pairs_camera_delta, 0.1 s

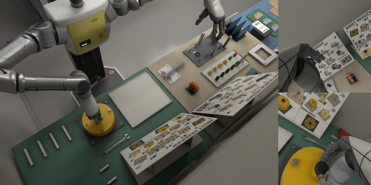R -218 120 968, -5 47 88, 42 81 -41, 30, tips 15 26 134, 26 72 136, 7 73 134, -11 46 60. L 309 -286 865, -4 46 89, -60 -72 35, 104, tips 9 10 133, 25 -112 135, 7 -113 135, -11 -113 131. Base. Camera 1025, 4 -46 -88

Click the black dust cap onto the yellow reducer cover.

R: position x=+0 y=+0 z=+0 grip=-15 thumb thumb_x=+1 thumb_y=+11 thumb_z=-2 index index_x=-1 index_y=-6 index_z=-1 middle middle_x=+0 middle_y=-5 middle_z=-1 ring ring_x=+0 ring_y=+0 ring_z=+0 | L: position x=+0 y=-1 z=+0 | base forward=+0 left=+0 turn_left=+0.0
